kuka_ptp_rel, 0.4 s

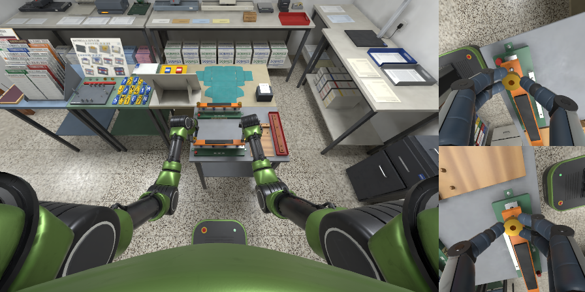R joints -10 17 80 -13 -61 -159, 631 -149 147, -4 0 -100, -99 15 4, 17, tips 0 -18 145, 12 17 147, -12 16 146. L joints -4 15 83 13 -61 160, 625 158 152, -1 0 -100, 93 -38 -1, 18, tips 0 20 145, 12 -15 147, -12 -17 146. Torso joints 832. Base. Camera 102 1 961, 50 0 -87, 1 -100 0

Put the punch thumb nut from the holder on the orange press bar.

R: GRIP(2.5)
L: GRIP(2.9)
